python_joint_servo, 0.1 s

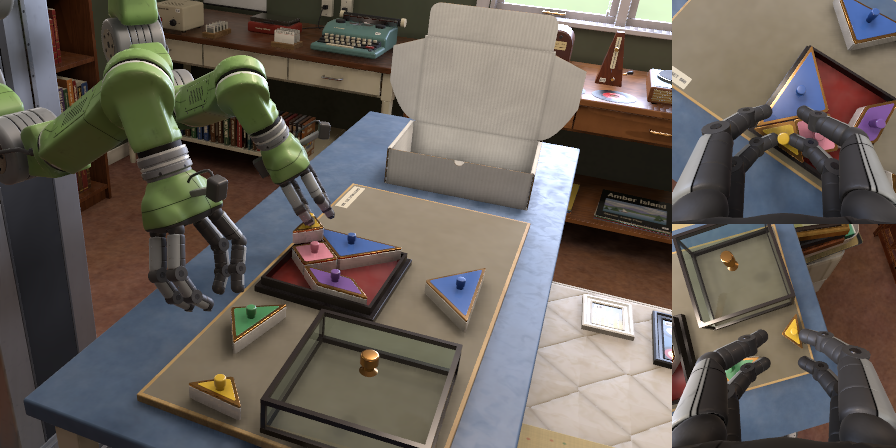R joints 15 -18 79 64 42 -122 132, 559 -325 158, 42 -11 -90, -26 -97 0, 34, tips 18 -25 147, 18 25 147, -18 25 147, -18 -25 147. L joints -32 -12 67 61 110 123 -77, 542 44 102, 43 27 -86, 53 -85 0, 27, tips 18 21 146, 18 -21 147, -18 -13 145, -18 13 145. Torso joints 737. Base. Camera 934 -919 620, -31 83 -46, 92 38 6
right.servo_j([0.260, -0.318, 1.373, 1.119, 0.734, -2.127, 2.305])
right.gripper.move(0.034)
right.move_thumb(0.018, -0.025, 0.147)
right.move_index(0.018, 0.025, 0.147)
right.move_middle(-0.018, 0.025, 0.147)
right.move_ring(-0.018, -0.025, 0.147)
left.servo_j([-0.559, -0.214, 1.169, 1.058, 1.914, 2.151, -1.348])
left.gripper.move(0.027)
left.move_thumb(0.018, 0.021, 0.146)
left.move_index(0.018, -0.021, 0.147)
left.move_middle(-0.018, -0.013, 0.145)
left.move_ring(-0.018, 0.013, 0.145)
torso.move(0.737)
base.move(0.000, 0.000, 0.000)

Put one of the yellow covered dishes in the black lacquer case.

left.servo_j([-0.559, -0.218, 1.156, 1.065, 1.924, 2.136, -1.334])
left.move_thumb(0.018, 0.022, 0.146)
left.move_middle(-0.018, 0.002, 0.138)
left.move_ring(-0.018, -0.002, 0.138)
